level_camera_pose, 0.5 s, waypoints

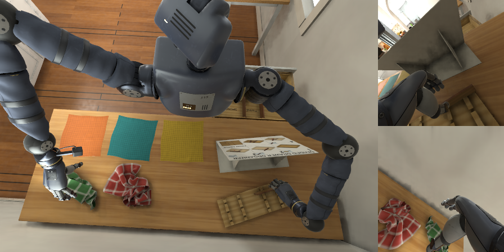R -426 705 6, 0 100 0, -5 0 -100, 96, tips 15 -12 123, 21 106 124, 4 106 125, -13 107 122, -28 104 102. L 472 936 -41, 0 100 0, 28 0 -96, 36, tips 15 -21 124, 21 -72 125, 4 -72 125, -12 -73 122, -28 -75 109. Base. Camera 1202, 1 95 30, 100 -1 0
R394676251500600500495500400096t500500500i500500500m500500500r500500500l500500500 L618734240500600500528500404036t500500500i500500500m500500500r500500500l500500500 B500500500

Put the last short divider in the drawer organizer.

L617738239500600500528500404036l500499500
